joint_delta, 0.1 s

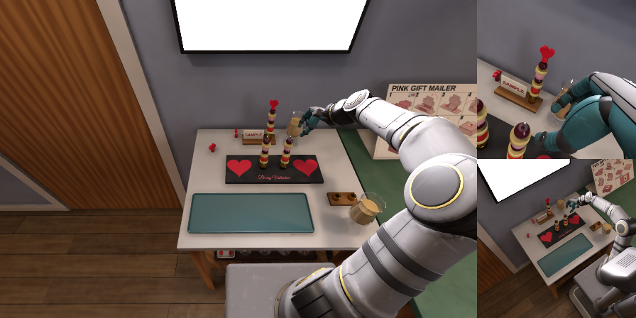R joints 65 26 54 98 16 34 -19, 548 -58 222, 2 42 -91, 100 -5 0, 19, tips 12 17 105, 13 61 106, 6 37 62. Torso joints 547. Base. Head -1 50. Camera 17 157 696, 65 -1 -76, -1 -100 0

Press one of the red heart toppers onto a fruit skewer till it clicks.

R506498499479500527500499t500499500i500500500m500500500 B500500500
